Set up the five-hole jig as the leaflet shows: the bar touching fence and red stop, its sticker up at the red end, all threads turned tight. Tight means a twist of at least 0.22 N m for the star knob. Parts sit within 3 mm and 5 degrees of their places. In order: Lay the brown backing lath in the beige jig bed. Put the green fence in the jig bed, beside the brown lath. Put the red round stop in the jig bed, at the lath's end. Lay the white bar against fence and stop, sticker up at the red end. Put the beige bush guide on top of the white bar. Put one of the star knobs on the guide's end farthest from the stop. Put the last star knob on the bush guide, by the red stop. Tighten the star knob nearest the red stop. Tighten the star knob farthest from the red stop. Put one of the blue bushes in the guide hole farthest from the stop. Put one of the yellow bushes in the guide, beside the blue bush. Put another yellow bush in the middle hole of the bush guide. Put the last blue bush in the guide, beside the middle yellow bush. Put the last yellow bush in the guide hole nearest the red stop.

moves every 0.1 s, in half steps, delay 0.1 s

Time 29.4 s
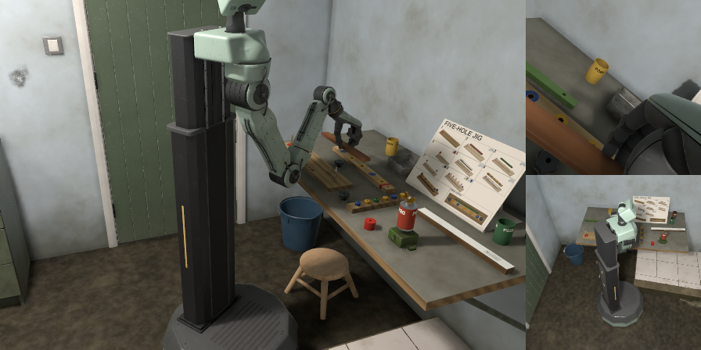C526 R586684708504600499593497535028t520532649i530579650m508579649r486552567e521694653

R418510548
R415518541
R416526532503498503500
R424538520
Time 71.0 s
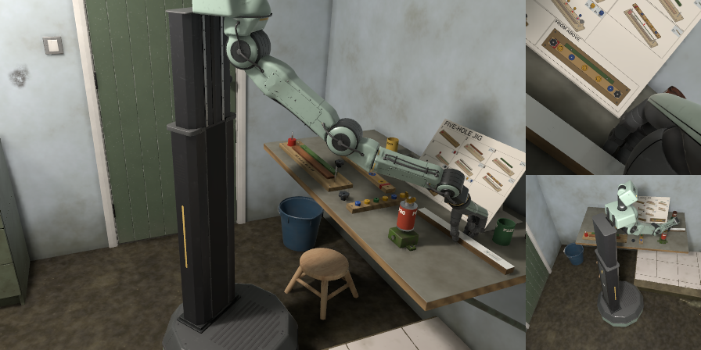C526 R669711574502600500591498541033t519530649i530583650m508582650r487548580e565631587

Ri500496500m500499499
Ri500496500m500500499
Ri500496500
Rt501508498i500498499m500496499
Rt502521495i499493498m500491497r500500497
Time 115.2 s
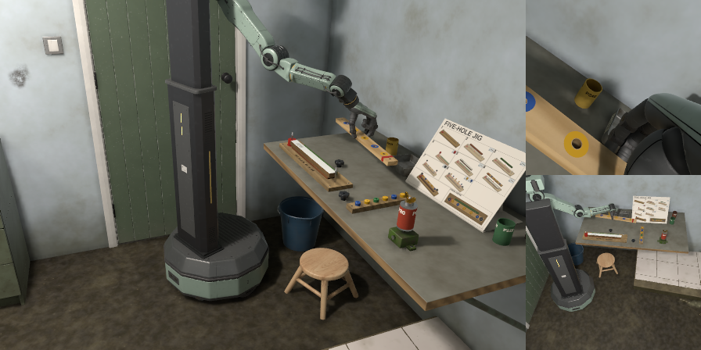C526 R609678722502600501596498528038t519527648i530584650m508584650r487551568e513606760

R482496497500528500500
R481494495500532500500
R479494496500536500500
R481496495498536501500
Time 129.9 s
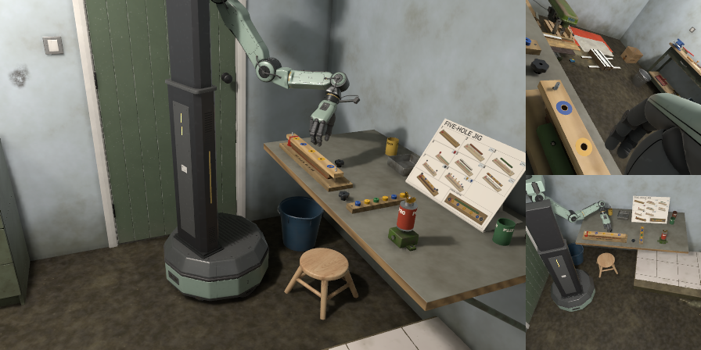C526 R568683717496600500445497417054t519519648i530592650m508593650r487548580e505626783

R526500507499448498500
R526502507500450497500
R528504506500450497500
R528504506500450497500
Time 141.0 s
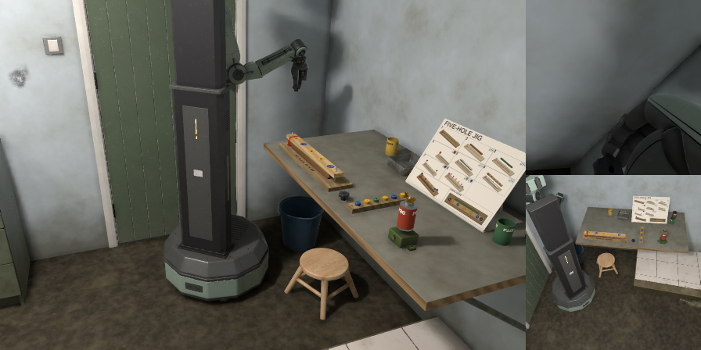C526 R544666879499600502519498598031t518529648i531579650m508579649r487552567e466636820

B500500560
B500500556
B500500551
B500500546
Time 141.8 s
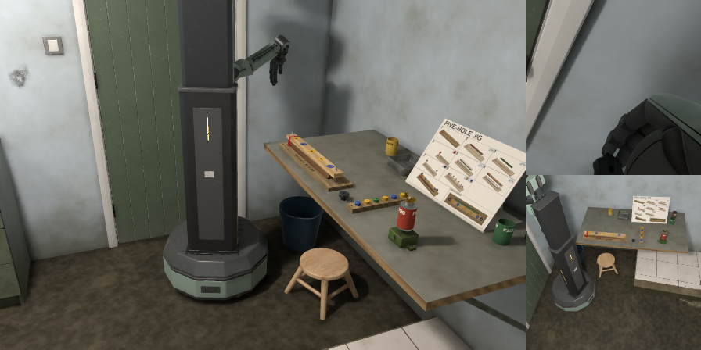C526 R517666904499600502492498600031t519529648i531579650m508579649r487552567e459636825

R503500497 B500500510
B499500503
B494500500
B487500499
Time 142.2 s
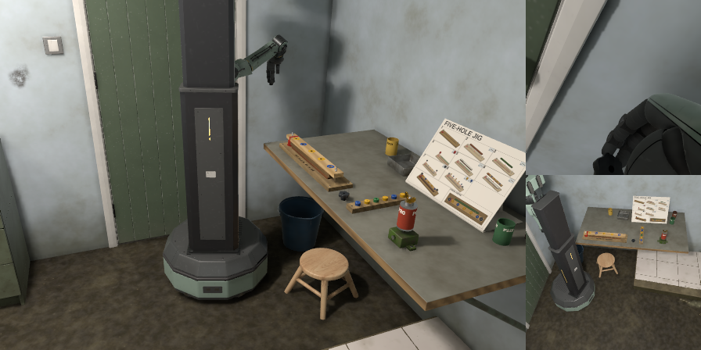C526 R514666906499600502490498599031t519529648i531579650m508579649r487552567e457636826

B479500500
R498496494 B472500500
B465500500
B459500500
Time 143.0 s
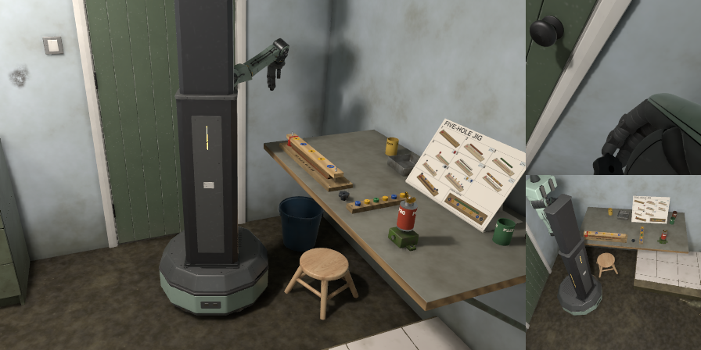C526 R515666871499600502490498599031t519529648i531579650m508579649r487552567e458636791

B440500500
B438500500
B437500500
B439500500
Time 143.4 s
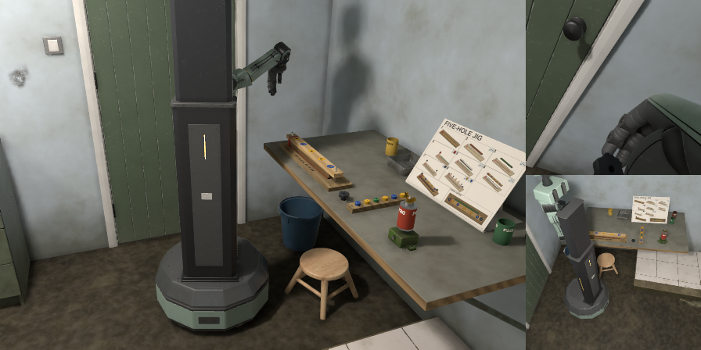C526 R515666843499600502490498599031t519529648i531579650m508579649r487552567e459636764

B440500500
B442500500
B446500500
B451500500
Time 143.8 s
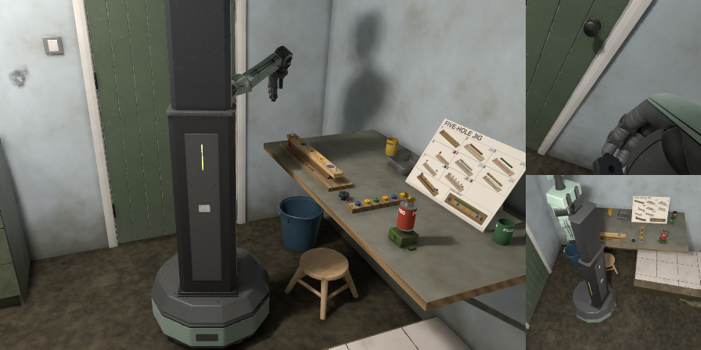C526 R516666820499600502490498599031t519529648i531579650m508579649r487552567e459636744

B456500500
B461500500
Rt504522495i498487497 B467500500
B475500500
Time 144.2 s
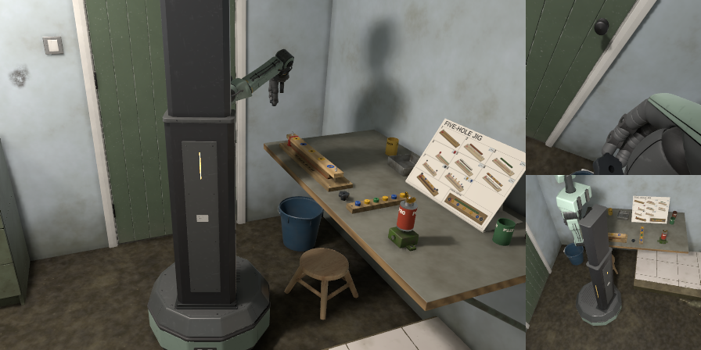C526 R516666800499600502490498599031t519529648i531579650m508579649r487552567e459636720

B482500500
B489500500
hold
B500500496
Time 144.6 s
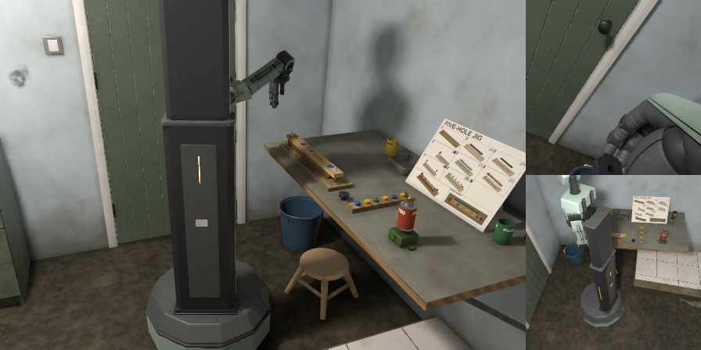C526 R516666794499600502490497599031t520529649i531580650m508578649r487552567e460636715

B501500489
B500500481
Rt501522494i498486496m500492497 B500500475
R503498497 B500500469
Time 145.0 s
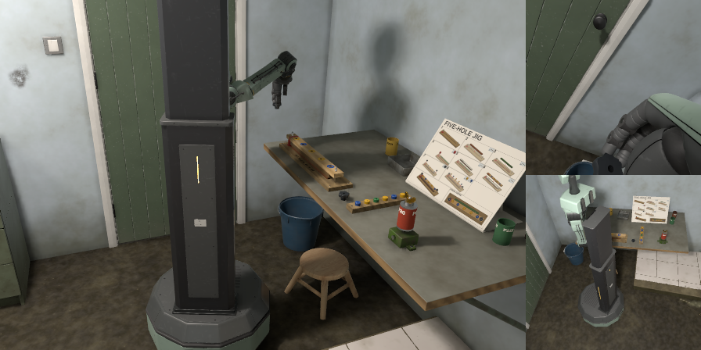C526 R522666791499600502495498600031t520529649i531579650m508579649r487552567e461636714

B500500463
B500500458
B500500453
R500500497 B500500448
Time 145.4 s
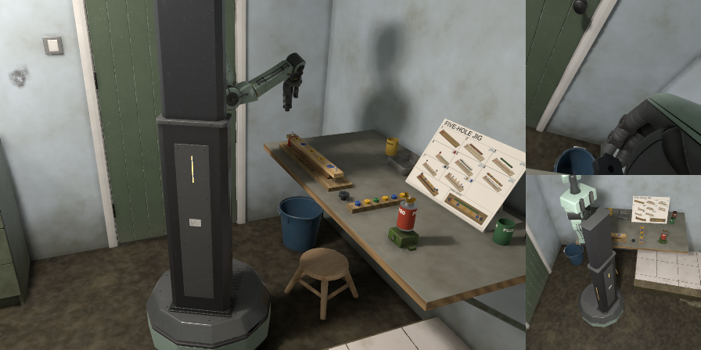C526 R535666780499600502507498600031t519529649i531579650m508579649r487552567e465636712

R500500497 B500500444
B500500441
B500500438
R500500500 B500500435
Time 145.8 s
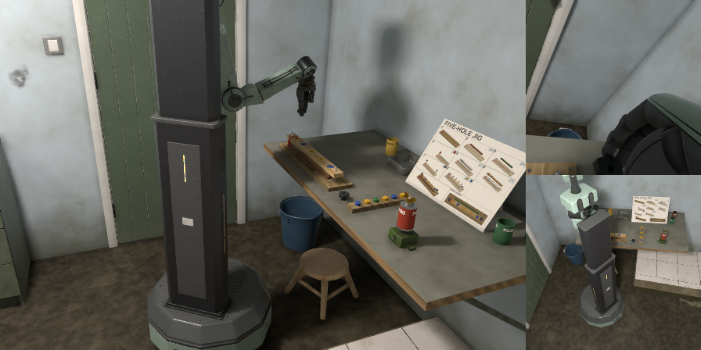C526 R549666764499600502523498597031t519529649i531579650m508579649r487552567e469636708

B500500433
B500500433
B500500433
B500500433
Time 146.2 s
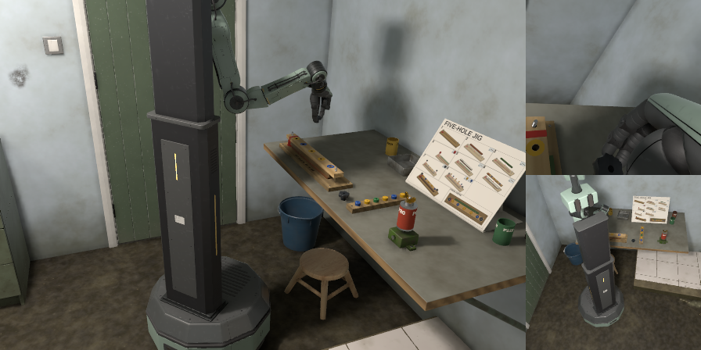C526 R564666740500600503542498591031t519529649i531579650m508579649r487552567e474636702

B500500434
B500500436
B500500438
B500500441
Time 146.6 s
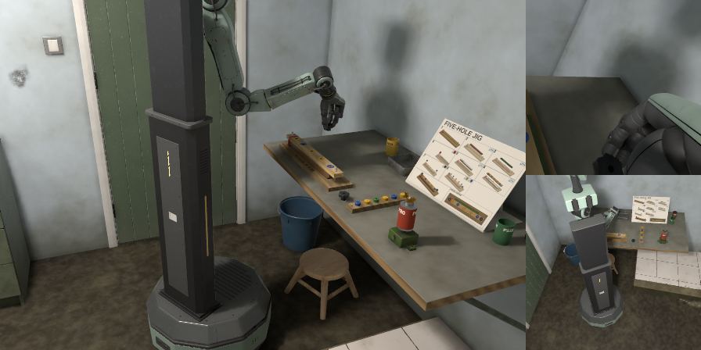C526 R573666715500600503560498580031t519529649i531579650m508579649r487552567e477636695

B500500445
B500500449
B500500454
B500500459
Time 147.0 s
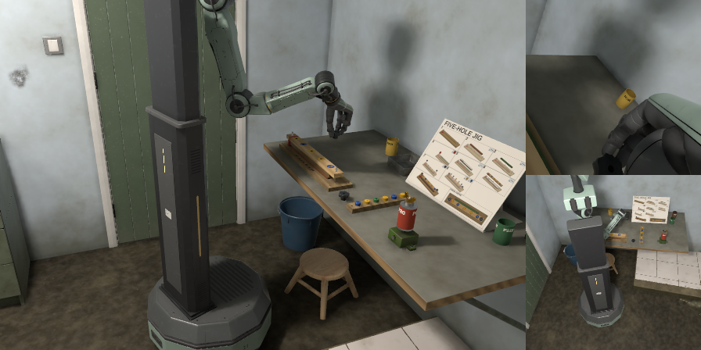C526 R577666690501600502573498568031t519529649i531579650m508579649r487552567e479636688

B500500465
R500500503 B500500471
B500500478
B500500484
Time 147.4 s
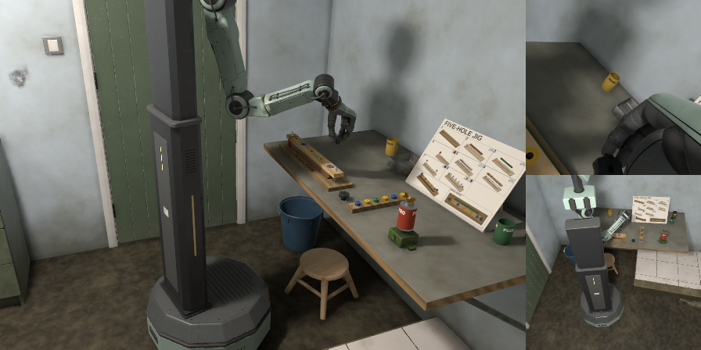C526 R577666679501600502579498561031t519529649i531579650m508579649r487552567e480636685

B500500491
hold
hold
R498512491
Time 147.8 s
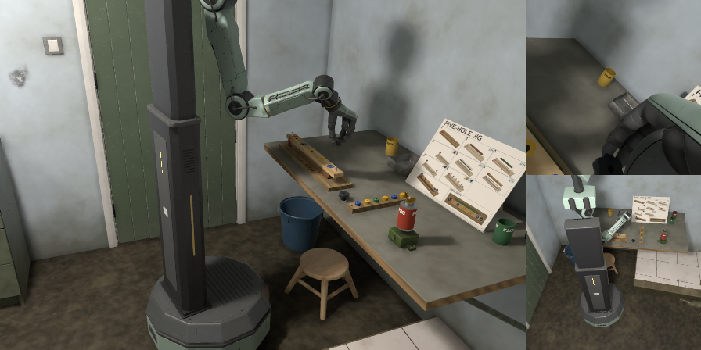C526 R577666676501600502580498559031t519529649i531579650m508579649r487552567e480636684

R498526481
R498540481499502498500
R499546486
R498544494t501523493i497485495m501492497
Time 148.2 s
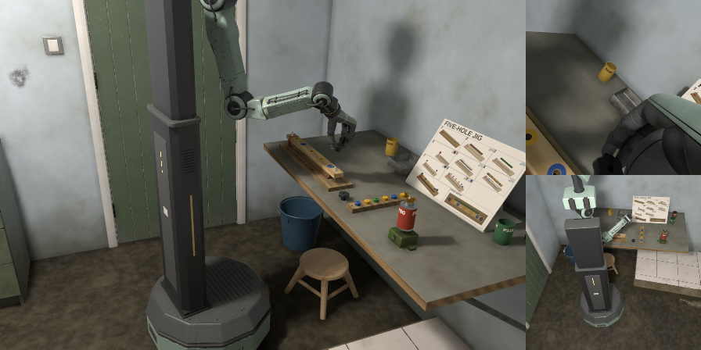C526 R577673673502600502581498559031t519529649i531579650m508579649r487552567e479636684

R499534498t501527492i497484494m500490496
R500518500t501525493i498485495m500491497
R500504497t502522494i498487496m500493497
hold
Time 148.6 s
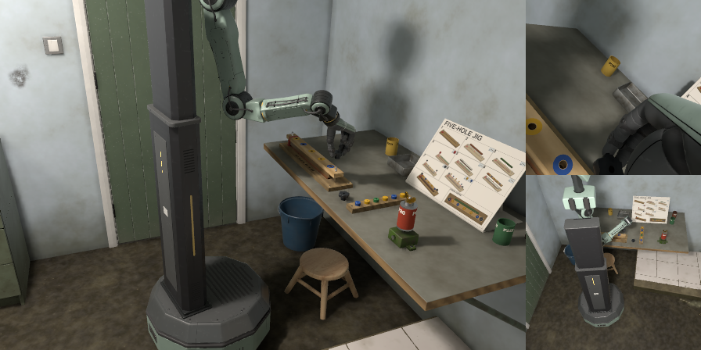C526 R577679672502600502581498559031t518529648i530579650m508579649r487552567e477637684

Ri498487496
hold
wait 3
R499500498
hold
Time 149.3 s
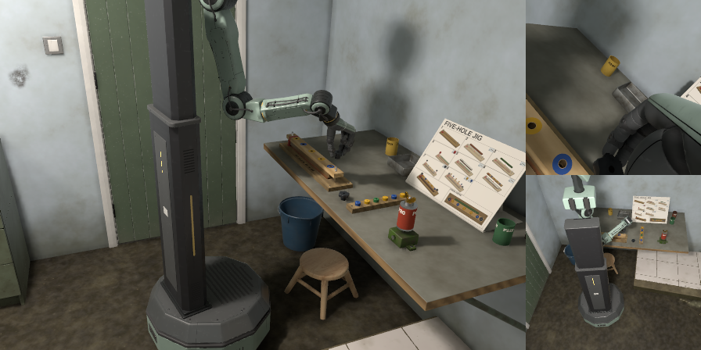C526 R576679672502600502581498559031t518529648i530579650m508579649r487552567e477637684

hold
hold
R500506503
R500514503
R498518501
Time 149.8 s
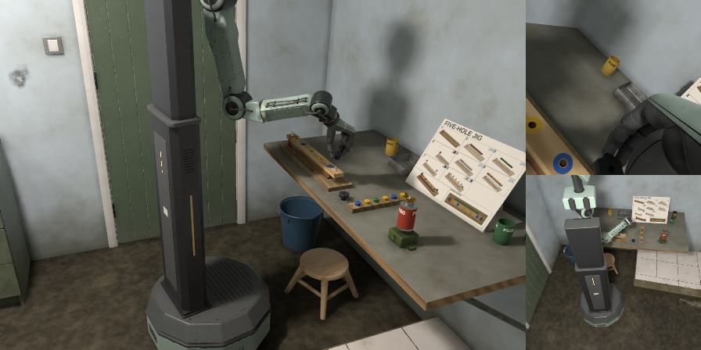C526 R576680672502600502581498559031t518529648i530579650m508579649r487552567e477637685

R500518500498502501500
R501518502t504522494
R500518503500500500500
R498518501
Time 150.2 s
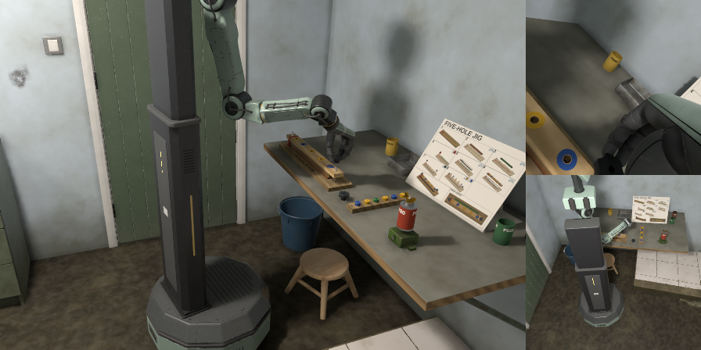C526 R576684672501600501581499558031t519529648i530579650m508579649r487552567e476637685

R500514500
R500508500
hold
R500500500
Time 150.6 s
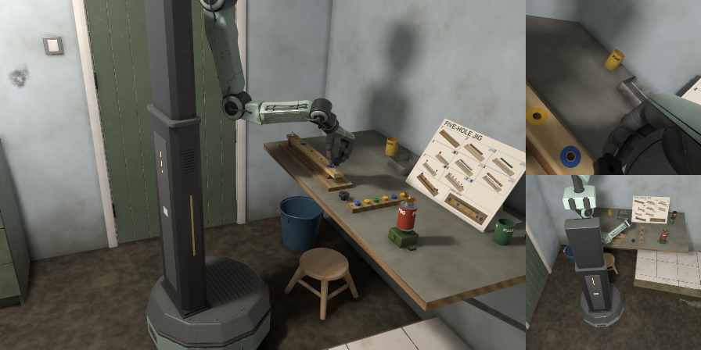C526 R576686672501600501581498558031t519529648i530579650m509579649r487552567e476637685

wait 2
R502502499
R502506499
R502508499
R500508500
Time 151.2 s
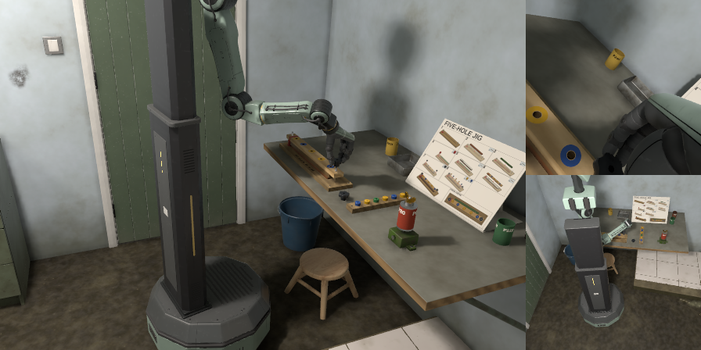C526 R577687672501600501581498559031t519529648i530579650m509579649r487552567e476637685

R500508500
R500508500
R500508500
R500506500
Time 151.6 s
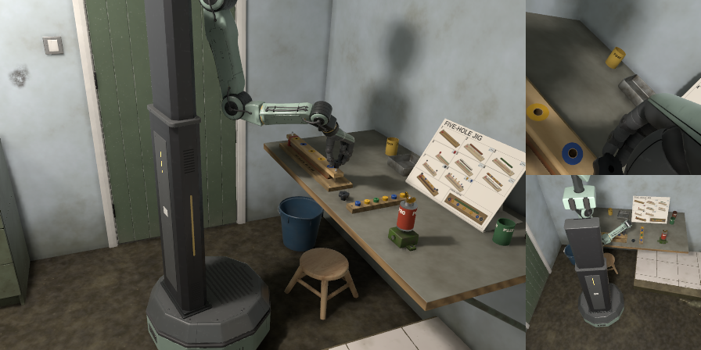C526 R577689672501600501581498558031t520529648i530579650m509579649r487552567e476637685

hold
Rt501522494m500493498
hold
hold
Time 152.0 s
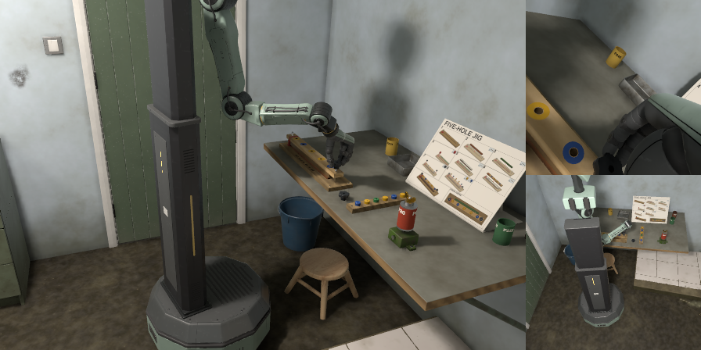C526 R577690672501600501581498558031t519529648i530580650m509579649r487552567e476637685

R500506500
R500510500
R500510500
R500510500500504500500
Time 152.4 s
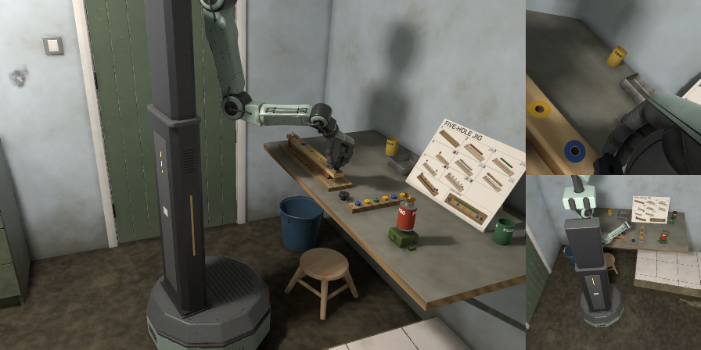C526 R577691672501600501581498559031t519529648i530580650m509579649r487552567e476637685

R500506500500528500500
R500504500500554500500t503524494i498486496m500492497
R500504500499562498500t503527492i498484495m499490496
R500504500499560498500t504530491i498483495m499489496
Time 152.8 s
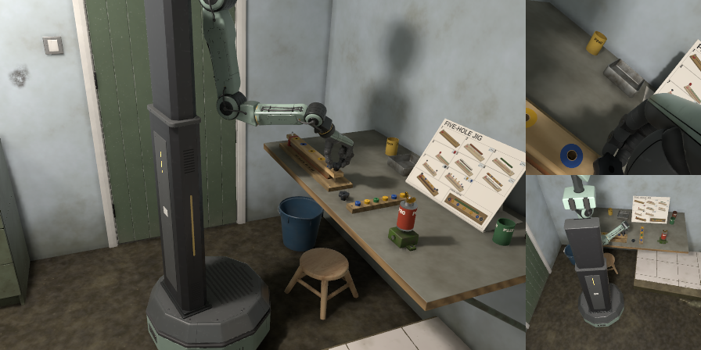C526 R576692672502600501595498530031t519529648i530579650m509579649r487552567e468638689

R502504499500556500500t504531490i498482494m499488496
R502504499500554500500
R502504499497552500500
R502504499497552500500
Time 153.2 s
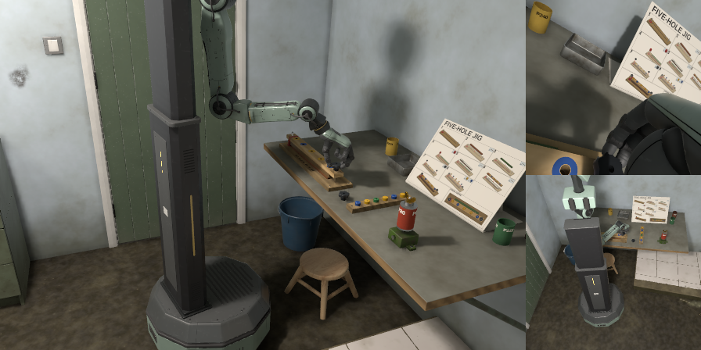C526 R576692672502600500600498494030t519529648i531579649m508578649r487552567e463639692

R502504499500550500500
R502504499500550500500
R502504499500552500500
R502504499500544500500
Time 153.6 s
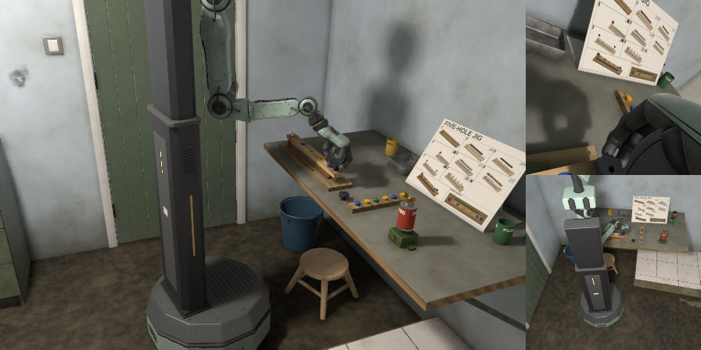C526 R576692672502600500588498452030t519529648i531579649m508578649r487552567e461639692

R502502499498522501500
R502502499498506501500
hold
hold
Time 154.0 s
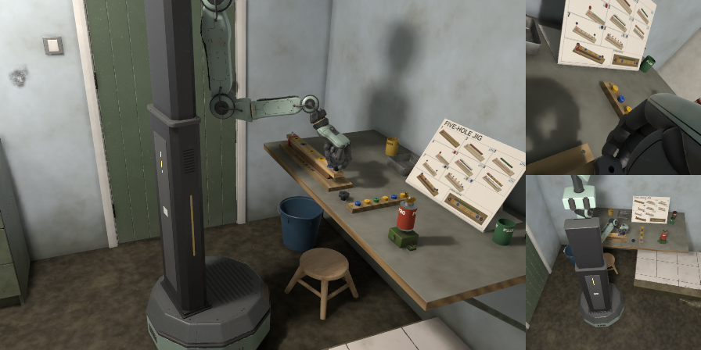C526 R576692672501600499583498444031t519529648i531579649m508578649r487552567e462639692

Rt502520495i498489497m500493497
Rt500503500i500498500m500499500
Rt500499500i500501500m500501500
hold
Rt500500499i500501500m500501500
Ri500501500m500501500
R500502500t500497500i500504500m500504500
Rt501494500i500509500m500510500r500498505
Rt501491500i500512500m500512500r500498506
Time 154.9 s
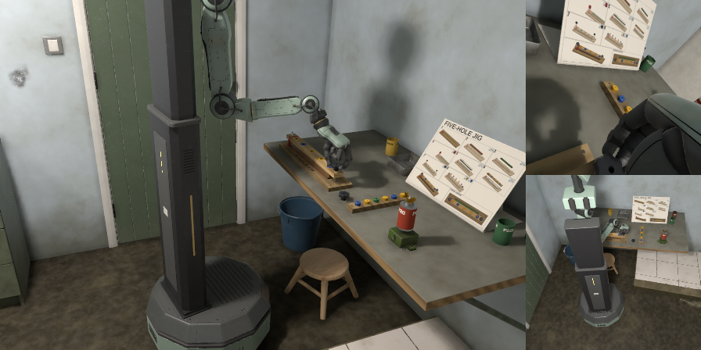C526 R577692672501600499583498444037t519525648i531581650m508581649r487552567e462639692

Rt501492500i500511500m500512500r500499506
Rt500496500r500499506
Rr500499506
Rr500498505
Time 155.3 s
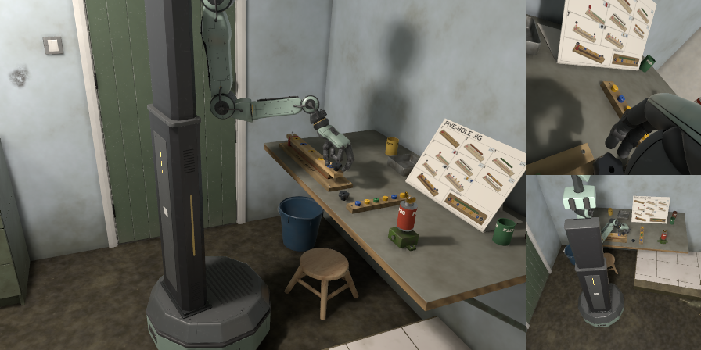C526 R577692672501600499583498444060t519516648i531595650m508595649r487550576e462639692

hold
hold
hold
R511496501
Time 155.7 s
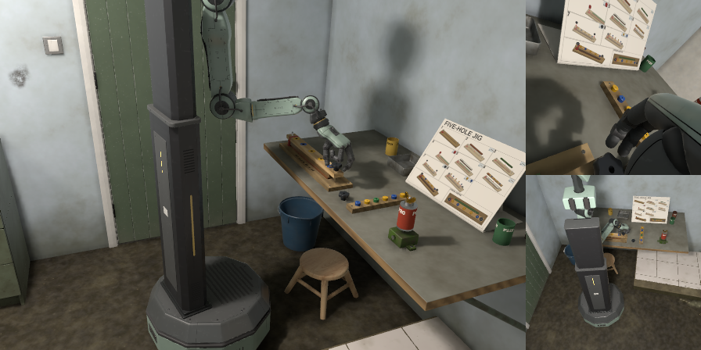C526 R577692672501600499583498444061t519516648i531595650m508596649r487548579e462639692

R521492501499500498500
R531494500
R538498500
R540500496
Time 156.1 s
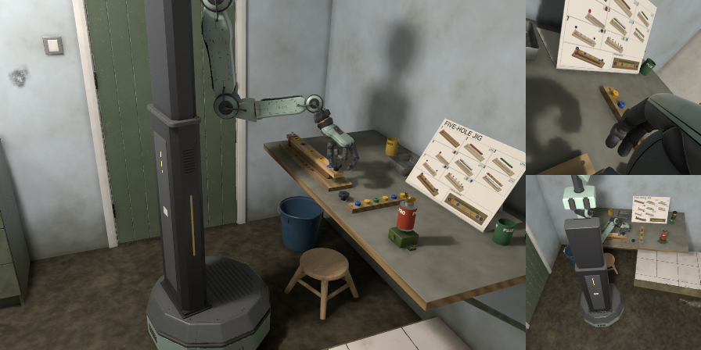C526 R582691672502600498583498444063t519514648i531595650m508596649r487548579e466638692

R538498490t500505501
R534498478t499509501
R525500467t497511500
R510500458t495510500
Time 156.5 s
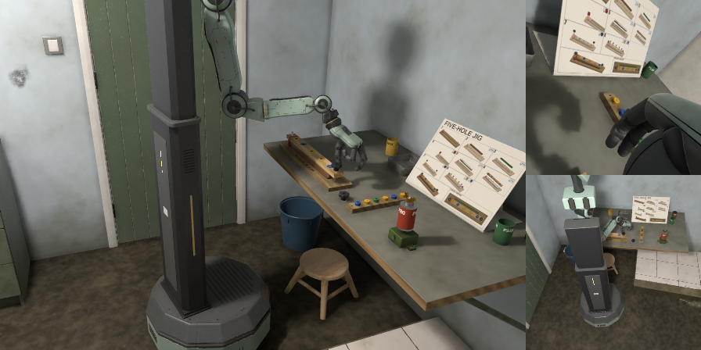C526 R589691670502600499583498444064t525513649i531595650m508596649r487548579e474637691

R495502455t492507499
R494502461t491502499
R500502472t493498499
R503500485t497496500
